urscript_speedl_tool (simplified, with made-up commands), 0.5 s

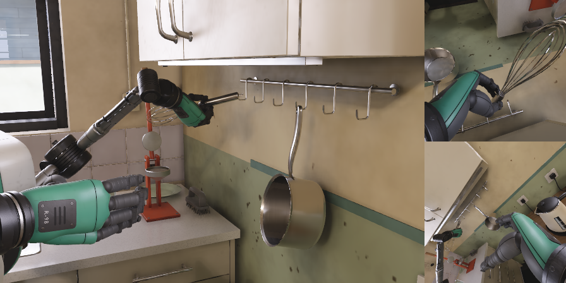R -162 160 557, -4 9 100, 100 5 3, 96, tips 15 -12 123, 21 106 124, 4 106 125, -13 107 122, -28 104 102. L -19 114 1165, 59 -21 78, -27 -96 -5, 13, tips 16 -31 124, 24 -57 125, 7 -59 125, -10 -43 56, -22 -42 51. Camera 1473, 0 18 98, 100 1 0

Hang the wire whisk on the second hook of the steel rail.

right: speedl(in_tool([0.000, 0.000, 0.000, 0.00, 0.00, 0.00]), a=5)
right: rq_move(0)
right: set_thumb([0.000, 0.000, 0.000])
right: set_index([0.000, 0.000, 0.000])
right: set_middle([0.000, 0.000, 0.000])
right: set_ring([0.000, 0.000, 0.000])
right: set_little([0.000, 0.000, 0.000])
left: speedl(in_tool([-0.022, 0.009, 0.022, -0.09, -0.08, 0.09]), a=5)
left: rq_move(254)
left: set_thumb([0.000, 0.000, 0.000])
left: set_index([0.000, 0.000, 0.000])
left: set_middle([0.000, 0.000, 0.000])
left: set_ring([0.000, 0.000, 0.000])
left: set_little([0.000, 0.000, 0.000])
